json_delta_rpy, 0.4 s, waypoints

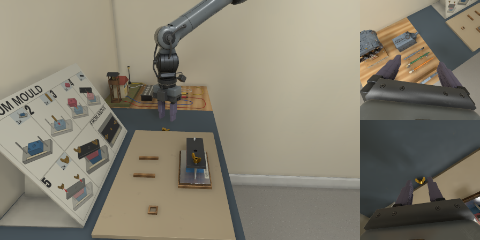R 458 -457 62, 0 0 -100, -90 45 0, 39. L 358 389 248, 57 -35 -74, -64 -75 -14, 94. Base. Camera 396 308 432, 2 -89 -45, -100 -3 2

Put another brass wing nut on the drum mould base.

{"right": {"position": {"x": 0.1, "y": 0.3, "z": -38.0}}, "base": {"forward": 0.1, "left": 0.0, "turn_left": 0.0}}
